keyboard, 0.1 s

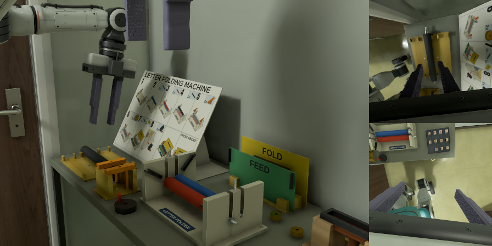R -34 23 454, 0 100 0, 38 0 -92, 128. L -216 273 1024, -17 98 -12, 80 21 56, 39. Base. Camera 1140, 0 27 96, 100 0 0

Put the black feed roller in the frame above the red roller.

L> a1 f7 s1
